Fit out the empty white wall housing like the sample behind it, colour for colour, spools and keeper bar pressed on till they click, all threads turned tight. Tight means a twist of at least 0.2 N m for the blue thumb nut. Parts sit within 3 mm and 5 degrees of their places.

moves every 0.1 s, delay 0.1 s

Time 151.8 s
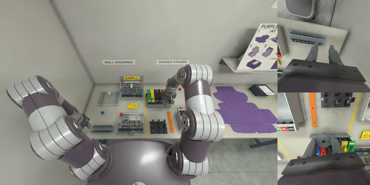C551 R552677362501600501401501484046e551565320 L406686317500600500400500499037e420563300 E500552

R452514484500503501500
R452514484500503501500
R452514484500504501500
R452515484500504502500
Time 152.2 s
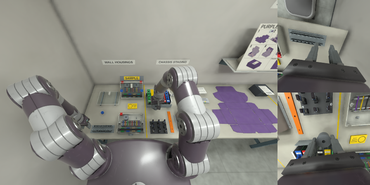C551 R531683356501600500401501489046e538567319 L406686317500600500400500499037e420563300 E500552

R452515484500504502500
R452514484500504501500
R453514484500503501500
R455514485500503501500
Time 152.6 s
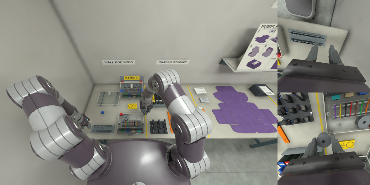C551 R511690349501600500400501495046e525572318 L406686317500600500400500499037e420563300 E500552

R466515488500503501500
R479515492
R490510496
hold
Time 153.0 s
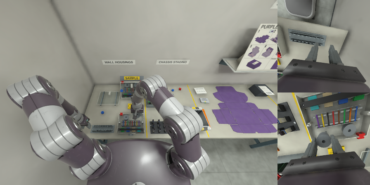C551 R496696344500600500400500499046e515578317 L406686317500600500400500499037e420563300 E500552

hold
R501500499
hold
hold
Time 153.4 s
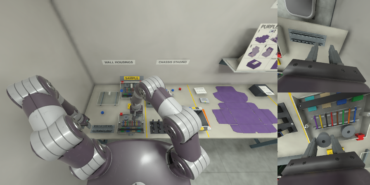C551 R495697344500600500400500499046e514578317 L406686317500600500400500499037e420563300 E500552

hold
R500504499
R500508499
R499510500
